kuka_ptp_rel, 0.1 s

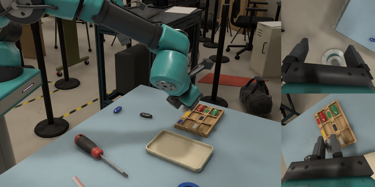R joints -8 61 62 26 40 117, 823 -55 890, 29 62 -73, 80 -57 -17, 19. L joints 9 20 116 139 -19 20, 554 271 979, 43 -2 -90, -5 -100 0, 94. Camera 834 -810 1289, -19 87 -45, 98 21 0

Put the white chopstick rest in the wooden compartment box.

R: PTP_REL {A1 -0.39, A2 2.13, A3 -4.37, A4 -3.66, A5 3.34, A6 0.36}
R: GRIP(14.0)
